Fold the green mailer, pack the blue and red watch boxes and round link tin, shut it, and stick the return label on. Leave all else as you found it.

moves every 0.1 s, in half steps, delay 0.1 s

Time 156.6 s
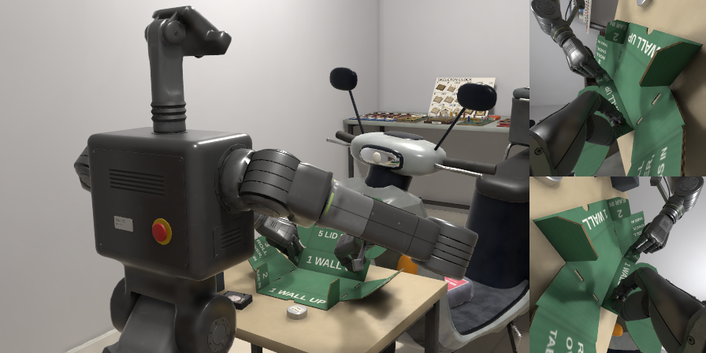C512 R554642609535579550419499558000t514542623i522554625m505553624r490542556l478542551e576590499 L513642639536579550419500558000t514461624i523449625m506449624r490459557l478459552e400606628

R492542482495500503500m500483491r499501500 L485542487495500504500
R494540487493500503500 L490540492t508464480m498515492r500498499
R500530496 L495530498495500504500
hold
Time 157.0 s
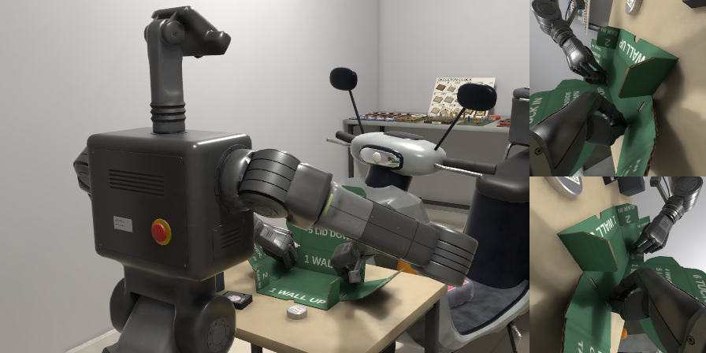C512 R552647606534580549418499558000t514542623i523554626m505553624r490543556l478542551e576592497 L510647636536580549419501558000t514461624i523449625m507449624r490457556l478459551e398608626

hold
hold
Rt505529485i497483492m500487493 Lt506470485i496517492m498512493
Rt502512496i499493498m500495498 L500508504t502488496i499507498m499505498
R503506501t500499500i501500500m501500500 L500506504t500501500i500499500m501500500
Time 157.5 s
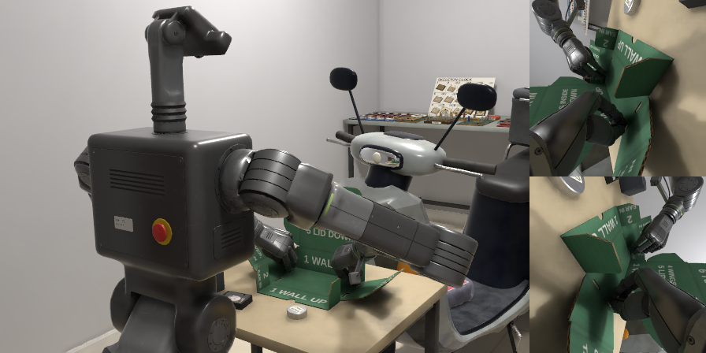C512 R552648606534580549418499558000t513542623i521554626m503553624r489543556l478542551e576592498 L510648636535580548419501558000t514461624i523449626m506449624r490457556l478459551e398608626

R503504501t501499500i501501500m502501500 Lt500501500m501499500
R503500501t500499500i500502500m501502500 L501500502t500501500i500495501m500498500
R502498499t500499500i500503500m500502500 L500496500t500501500i500497500m500498500
R500494500t501495500i500506500m500505500r500500501l500500501 L500492500t501504500i499494500m500495500r500501501l500500501
